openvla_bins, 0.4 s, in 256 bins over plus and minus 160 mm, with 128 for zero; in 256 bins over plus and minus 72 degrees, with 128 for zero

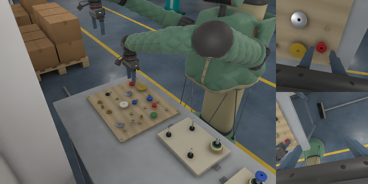R -226 -361 1196, 3 81 59, -51 -49 70, 110. L -37 -76 1163, 3 81 59, -51 -49 70, 41. Camera 1497, -3 -81 -59

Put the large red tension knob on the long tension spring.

128 128 128 128 128 128 255 129 129 127 128 128 128 94
